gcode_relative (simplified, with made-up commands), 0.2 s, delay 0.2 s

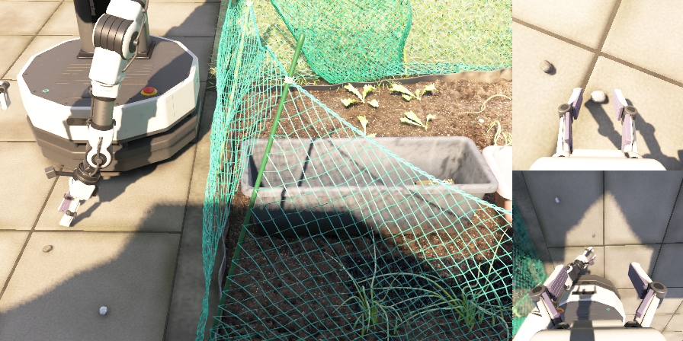R 641 -105 468, 0 0 -100, 0 -100 0, 96. L 467 -57 29, 18 -52 -83, -94 -34 1, 50. Camera 1712 480 1081, -81 -1 -58, -1 100 1

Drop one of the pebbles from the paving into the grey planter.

T2 G91 G1 X-0.2 Y-0.1 Z-1.4 A-0.1 B0.2 C0.4 S50.4
